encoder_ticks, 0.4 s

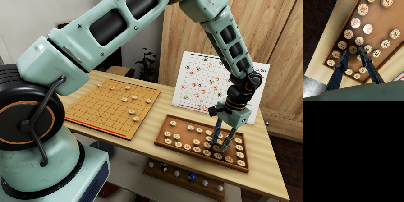R joints 32 53 -19 88 22 43 -18, 419 -395 814, 0 0 -100, 67 74 0, 35. Torso joints 364. Base. Camera -115 -260 1306, 80 23 -55, 32 -95 6
2418,2649,1834,3053,2298,2534,1838,35,364,0,0,2048

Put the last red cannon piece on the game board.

2421,2666,1840,3049,2302,2520,1835,0,364,0,0,2048
